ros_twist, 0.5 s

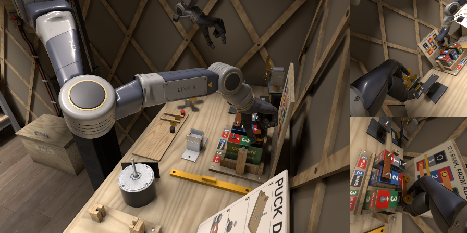R 588 -63 133, 27 -17 -95, 50 86 -1, 15, tips 15 26 124, 15 69 125, 7 43 74, -10 40 66, -22 40 59. L 364 346 260, 48 -21 -85, -78 35 -52, 31, tips 15 -15 125, 15 -78 125, 6 -43 74, -10 -41 66, -22 -39 59. Base. Camera 579 -625 574, -34 75 -57, 92 38 -5

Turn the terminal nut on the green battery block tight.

right_twist: {linear: {x: 0.002, y: -0.001, z: 0.001}, angular: {x: 0.02, y: 0.00, z: 1.17}}
right_gripper: {position: 0.015}
right_thumb: {thumb_x: 0.000, thumb_y: 0.000, thumb_z: 0.000}
right_index: {index_x: 0.000, index_y: 0.000, index_z: 0.000}
right_middle: {middle_x: 0.000, middle_y: 0.000, middle_z: 0.000}
right_ring: {ring_x: 0.000, ring_y: 0.000, ring_z: 0.000}
right_little: {little_x: 0.002, little_y: -0.002, little_z: 0.002}
left_twist: {linear: {x: 0.000, y: -0.001, z: 0.000}, angular: {x: 0.00, y: 0.00, z: 0.00}}
left_gripper: {position: 0.030}
left_thumb: {thumb_x: 0.000, thumb_y: 0.000, thumb_z: 0.000}
left_index: {index_x: 0.000, index_y: 0.000, index_z: 0.000}
left_middle: {middle_x: 0.000, middle_y: 0.000, middle_z: 0.000}
left_ring: {ring_x: 0.000, ring_y: 0.000, ring_z: 0.000}
left_little: {little_x: 0.000, little_y: 0.000, little_z: 0.000}
cmd_vel: {linear: {x: 0.000, y: 0.000}, angular: {z: 0.000}}
